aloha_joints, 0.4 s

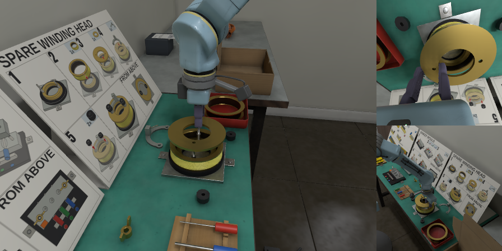R joints 62 38 26 106 -36 49 -35, 422 -342 868, -1 1 -100, 1 100 1, 31. Torso joints 472. Camera 370 122 1171, 13 -82 -56, -99 -16 -1
[1.075, 0.670, 0.449, 1.845, -0.636, 0.850, -0.605, 0.42, 0.472]

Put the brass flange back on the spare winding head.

[1.074, 0.676, 0.446, 1.847, -0.636, 0.843, -0.601, 0.00, 0.472]
